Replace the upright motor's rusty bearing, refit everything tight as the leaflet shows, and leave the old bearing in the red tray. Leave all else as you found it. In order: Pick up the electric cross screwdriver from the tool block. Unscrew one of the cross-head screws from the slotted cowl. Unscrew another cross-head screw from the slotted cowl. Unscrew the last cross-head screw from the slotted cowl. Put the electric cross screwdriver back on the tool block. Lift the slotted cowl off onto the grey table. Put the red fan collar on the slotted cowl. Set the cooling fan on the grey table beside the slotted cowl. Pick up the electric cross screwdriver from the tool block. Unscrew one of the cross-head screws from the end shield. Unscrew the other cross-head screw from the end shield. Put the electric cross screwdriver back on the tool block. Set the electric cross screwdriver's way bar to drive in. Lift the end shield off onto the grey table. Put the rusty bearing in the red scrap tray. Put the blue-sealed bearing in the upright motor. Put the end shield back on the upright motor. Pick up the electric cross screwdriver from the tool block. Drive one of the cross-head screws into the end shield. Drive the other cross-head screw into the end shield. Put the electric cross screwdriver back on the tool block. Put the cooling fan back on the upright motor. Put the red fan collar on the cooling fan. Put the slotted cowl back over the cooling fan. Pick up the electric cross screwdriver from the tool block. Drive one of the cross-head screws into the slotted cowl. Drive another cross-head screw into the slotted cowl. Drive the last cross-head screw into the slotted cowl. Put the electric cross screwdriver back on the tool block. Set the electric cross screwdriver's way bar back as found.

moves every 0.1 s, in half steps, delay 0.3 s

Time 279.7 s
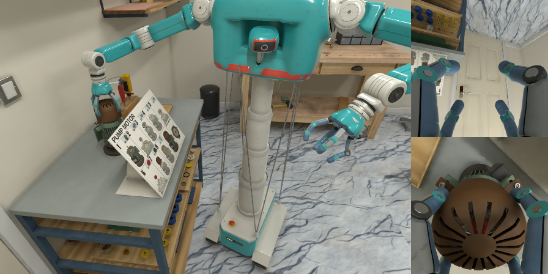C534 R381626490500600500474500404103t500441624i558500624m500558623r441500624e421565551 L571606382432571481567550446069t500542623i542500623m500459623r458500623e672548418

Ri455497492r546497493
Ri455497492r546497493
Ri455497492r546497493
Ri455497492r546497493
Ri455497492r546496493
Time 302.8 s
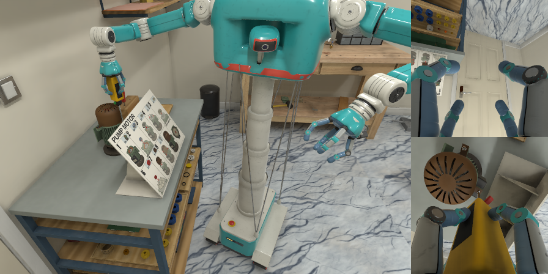C534 R398603485499600499584500445035t500476621i524500621m500524621r475500622e419556554 L572606382432571481567550446069t500542623i542500623m500459623r458500623e672548418

Ri467503479m499465477r536503475
Ri467503479m499465477r536503475
R501514502i467503479m499465477r536503475
Ri467503479m499465477r536503475
Ri467503479m499465477r536503475
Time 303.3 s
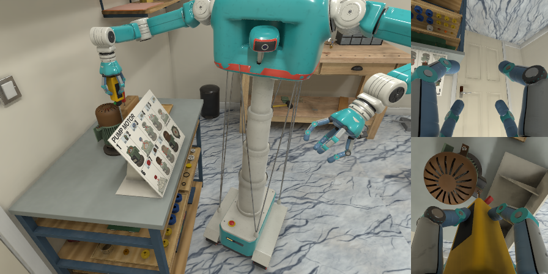C534 R398603485499600499584500445035t500476621i524500621m500524621r475500622e419556554 L572606382432571481567550446069t500542623i542500623m500459623r458500623e672548418

Ri467503479m499465477r536503475
Ri467504479m499465477r536503475
Ri467504479m499465477r536503475
Ri467504480m499465478r536503476
R501514504i467504480m499465478r536503476
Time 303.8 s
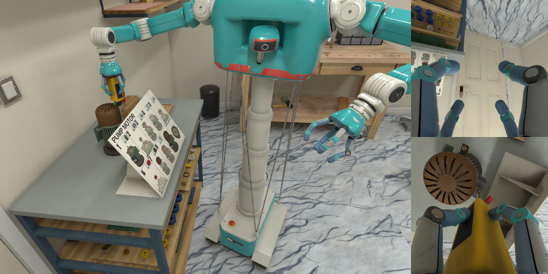C534 R398603485499600499584500445035t500476621i524500621m500524621r475500622e419557554 L572606382432571481567550446069t500542623i542500623m500459623r458500623e672548418

Ri467504480m499465478r536503476
R500514504i467504479m499465477r536503476
Ri467504480m499465478r536503476
Ri467504480m499465478r536503476
Ri467504480m499465478r536503476
